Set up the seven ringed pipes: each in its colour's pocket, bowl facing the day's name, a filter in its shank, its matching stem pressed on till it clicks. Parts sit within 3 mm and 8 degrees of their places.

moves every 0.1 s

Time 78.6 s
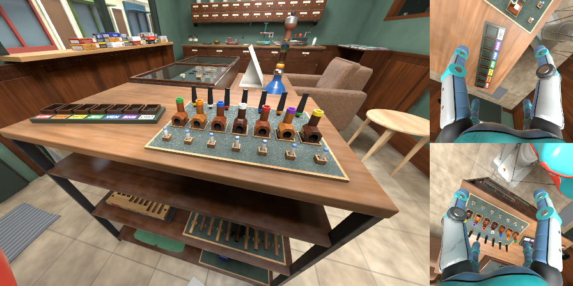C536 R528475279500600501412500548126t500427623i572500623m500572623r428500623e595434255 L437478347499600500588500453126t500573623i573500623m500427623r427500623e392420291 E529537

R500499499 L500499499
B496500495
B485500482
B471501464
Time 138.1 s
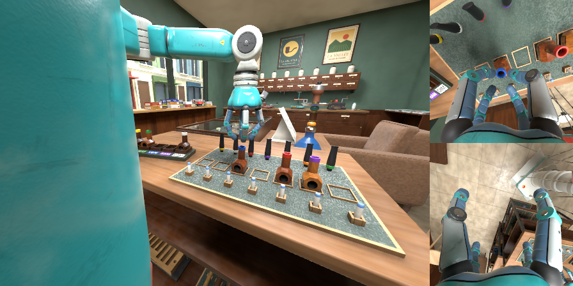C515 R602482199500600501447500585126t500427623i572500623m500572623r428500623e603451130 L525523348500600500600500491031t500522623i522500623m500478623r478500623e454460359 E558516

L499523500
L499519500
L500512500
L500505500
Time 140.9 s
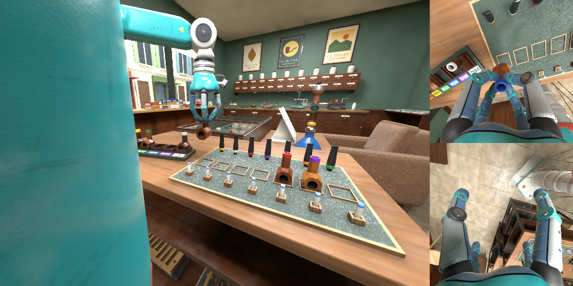C515 R602482199500600501447500585126t500427623i572500623m500572623r428500623e603451130 L496511365500600500600500500014t500514623i514500623m500487623r487500623e426450347 E558516

L455492526500497500500
L455492525500497500500e476493479
L455492525500496500500
L456492526500496500500
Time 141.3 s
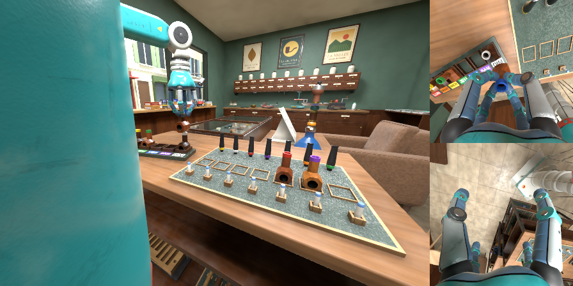C515 R602482199500600501447500585126t500427623i572500623m500572623r428500623e603451130 L477508376500600500600500505014t500514623i514500623m500487623r487500623e415446338 E558516

L455493526501497500500
L455498525501497500500
L457506525500497500500
L464520521500497501500
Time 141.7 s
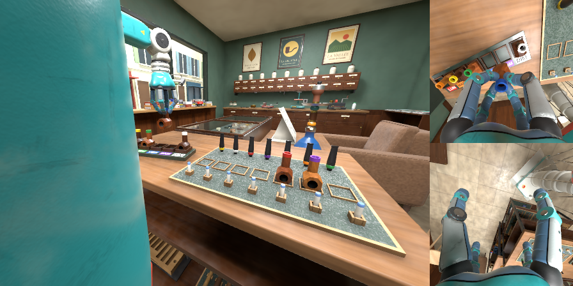C515 R602482199500600501447500585126t500427623i572500623m500572623r428500623e603451130 L458508387500600500600500509014t500514623i514500623m500487623r487500623e411444332 E558516

L473531516500497501500
L484531509500497500500
L493524504
L498512501e500504503
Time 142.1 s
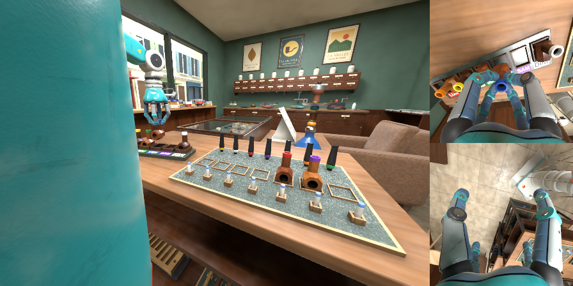C515 R602482199500600501447500585126t500427623i572500623m500572623r428500623e603451130 L450520392500600500599500513014t500514623i514500623m500487623r487500623e412444334 E558516

hold
hold
L500499499
hold
hold
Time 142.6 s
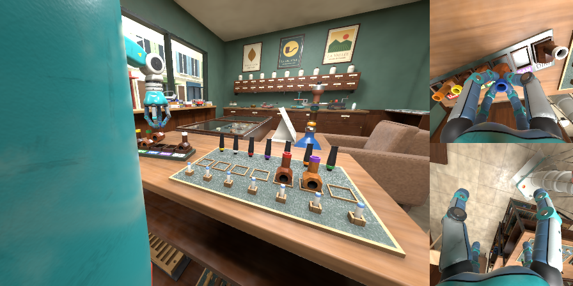C515 R602482199500600501447500585126t500427623i572500623m500572623r428500623e603451130 L450522392500600500599500513014t500514623i514500623m500487623r487500623e412446334 E558516

hold
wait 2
L501504501500499501500
L501508502499499501500
L501510501
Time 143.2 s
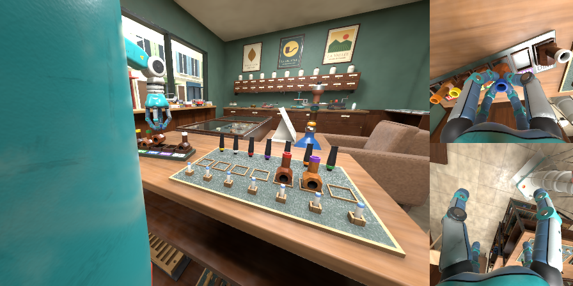C515 R602482199500600501447500585126t500427623i572500623m500572623r428500623e603451130 L450524392499600499599501514014t500514623i514500623m500487623r487500623e413446336 E558516

L500508500
L499508499
L499509500
L500509500
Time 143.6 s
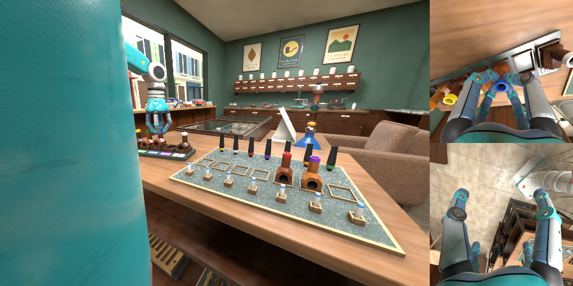C515 R602482199500600501447500585126t500427623i572500623m500572623r428500623e603451130 L450529392499600499599501514014t500514623i514500623m500487623r487500623e414447337 E558516

L500507499
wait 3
Lt500496498i492500497m500508496r509500496
Lt500499500i497500499m500503499r503500499
Lt500501500i501500500m500499500r499500500
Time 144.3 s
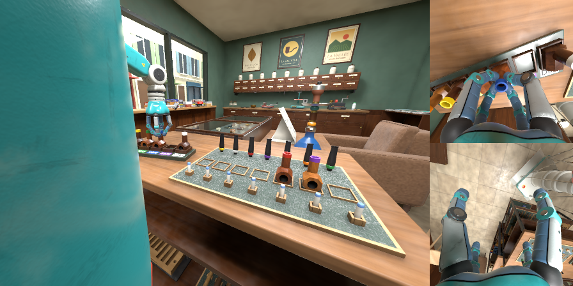C515 R602482199500600501447500585126t500427623i572500623m500572623r428500623e603451130 L450530392499600499599501514016t500515623i515500623m500486623r486500624e414447337 E558516

Lt500502500i502500500m500498500r498500500
L499500500t500503500i503500500m500497500r497500500
Lt500504500i504500500m500496500r496500500
Lt500502500
Lt500502500m500496500r496500500
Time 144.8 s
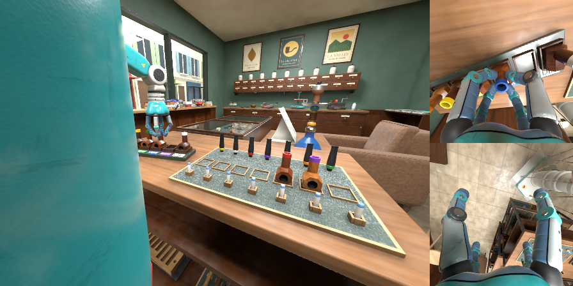C515 R602482199500600501447500585126t500427623i572500623m500572623r428500623e603451130 L450530392499600499599501514023t500519623i519500623m500482623r483500624e414447337 E558516

hold
hold
L500497500
L500486500
L502475498t500502500i502500500m500498500r498500500
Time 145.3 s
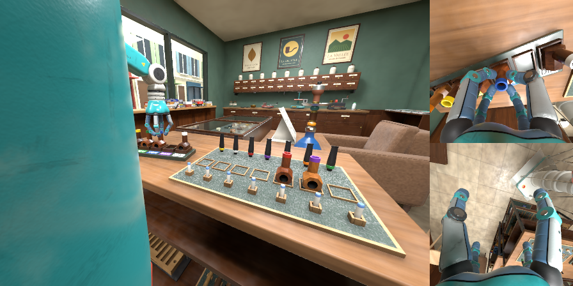C515 R602482199500600501447500585126t500427623i572500623m500572623r428500623e603451130 L450528392499600499599501514027t500520623i520500623m500480623r480500624e414447337 E558516

L512472492500501500500
L526475484500502500500t500502500i502500500
L537483478500502500500
L544490475500502500500
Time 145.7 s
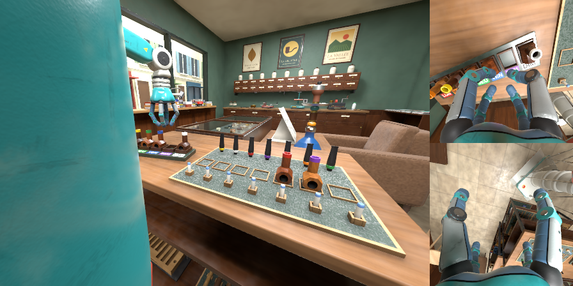C515 R602482199500600501447500585126t500427623i572500623m500572623r428500623e603451130 L460519387499600499599501512030t500522623i522500623m500478623r478500624e413445335 E558516

L547495473500503500500
L547498473500503500500
L547499472500503500500
L547498473500503500500
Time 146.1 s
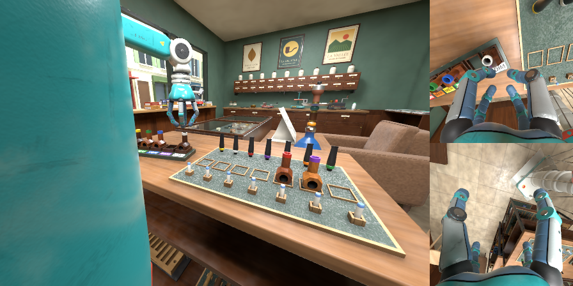C515 R602482199500600501447500585126t500427623i572500623m500572623r428500623e603451130 L481518375499600500600501508031t500522623i522500623m500478623r478500624e419447341 E558516

L547498473
L547499473500502499500
L547499473500503499500
L547498473500503500500e536509520
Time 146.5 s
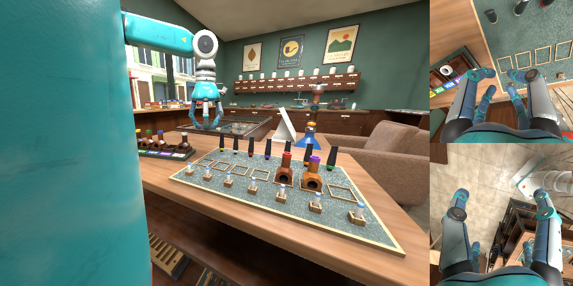C515 R602482199500600501447500585126t500427623i572500623m500572623r428500623e603451130 L501517364499600500600501504031t500522623i522500623m500478623r478500624e431453351 E558516

L546498473499503500500e540508518
L547497473500503500500
L546499472500503500500
L547498472500503499500
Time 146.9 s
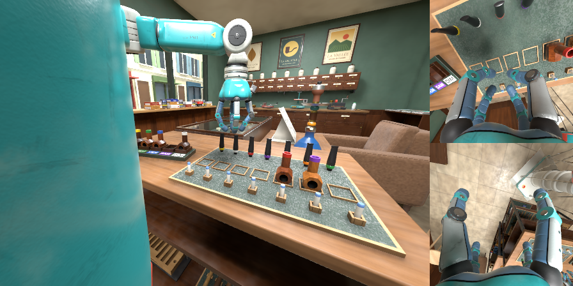C515 R602482199500600501447500585126t500427623i572500623m500572623r428500623e603451130 L522517352499600500600501499031t500522623i522500623m500478623r478500624e450456358 E558516

L546498473500503499500
L547498473500503500500
L547498473500502500500
L547499473500502499500
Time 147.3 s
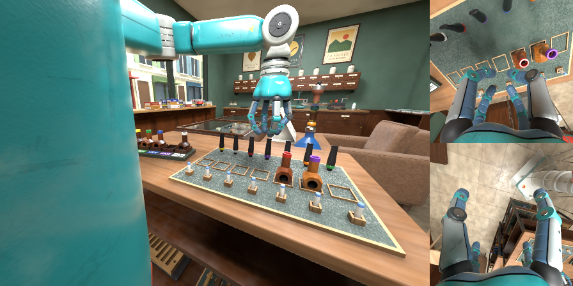C515 R602482199500600501447500585126t500427623i572500623m500572623r428500623e603451130 L542517340499600500600501496031t500522623i522500623m500478623r478500624e473460359 E558516

L546500473500503499500
L543501474500503499500
L534504480
L523506486501501499500
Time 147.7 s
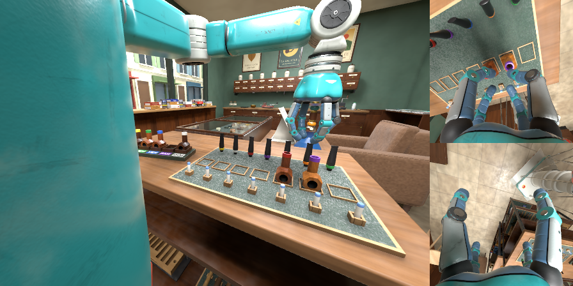C515 R602482199500600501447500585126t500427623i572500623m500572623r428500623e602451130 L561518330500600500600500492031t500522623i522500623m500478623r478500624e492463355 E558516

L511505493501501500500
L503501498500501500500
L499499500
hold
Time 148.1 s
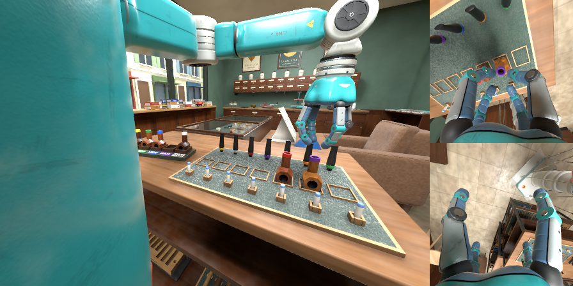C515 R602482199500600501447500585126t500427623i572500623m500572623r428500623e603451130 L564520328500600500600500491031t500522623i522500623m500478623r478500624e496464353 E558516

hold
hold
hold
L498498500
hold
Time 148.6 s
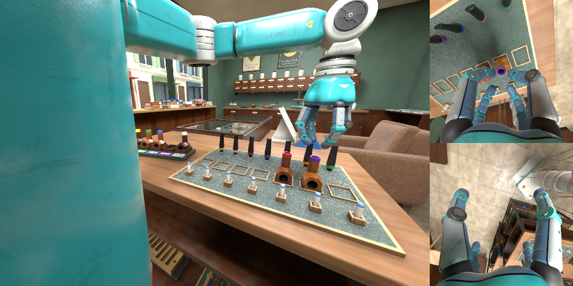C515 R602482199500600501447500585126t500427623i572500623m500572623r428500623e603451130 L564520328500600500600500491031t500522623i522500623m500478623r478500624e496464353 E558516

hold
hold
L500507499e500500500
L500515499
